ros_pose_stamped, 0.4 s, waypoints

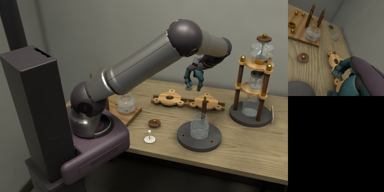R 568 -19 215, 0 -1 -100, 11 99 -1, 38, tips 15 20 124, 24 73 126, 7 74 125, -10 40 66, -22 39 60. Base. Camera -327 -701 848, 56 64 -52, 74 -68 -3
pose: {position: {x: 0.5678, y: -0.0188, z: 0.2151}, orientation: {x: 0.055, y: 0.998, z: -0.005, w: 0.000}}
gripper: {position: 0.0380}
thumb: {thumb_x: 0.0148, thumb_y: 0.0204, thumb_z: 0.1242}
index: {index_x: 0.0239, index_y: 0.0731, index_z: 0.1255}
middle: {middle_x: 0.0065, middle_y: 0.0736, middle_z: 0.1254}
ring: {ring_x: -0.0099, ring_y: 0.0402, ring_z: 0.0660}
little: {little_x: -0.0217, little_y: 0.0391, little_z: 0.0596}
base: {forward: 0.0000, left: 0.0000, turn_left: 0.000}

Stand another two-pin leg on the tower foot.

pose: {position: {x: 0.5049, y: 0.1241, z: 0.2318}, orientation: {x: 0.028, y: 1.000, z: -0.003, w: 0.000}}
thumb: {thumb_x: 0.0150, thumb_y: 0.0198, thumb_z: 0.1242}
index: {index_x: 0.0239, index_y: 0.0732, index_z: 0.1255}
middle: {middle_x: 0.0065, middle_y: 0.0737, middle_z: 0.1254}
ring: {ring_x: -0.0099, ring_y: 0.0402, ring_z: 0.0659}
little: {little_x: -0.0214, little_y: 0.0389, little_z: 0.0594}
